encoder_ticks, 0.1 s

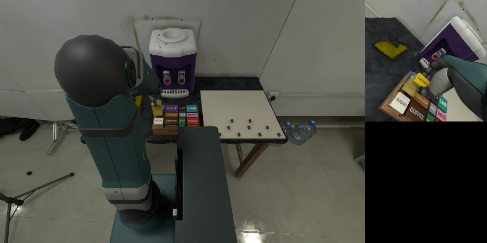R joints 90 10 127 6 0, 75 -477 958, 0 0 -100, 1 -100 0, 26, tips 15 26 124, 24 67 125, 7 67 125. Torso joints 588. Base. Head -90 52. Camera -60 98 1533, 0 -61 -79, -100 0 0
3071,2158,3496,2117,2043,26,15,26,124,24,67,125,7,67,125,588,0,0,2048,1025,2641

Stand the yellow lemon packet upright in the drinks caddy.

3073,2166,3499,2104,2042,12,16,38,121,23,61,124,6,61,123,588,0,0,2048,1026,2641
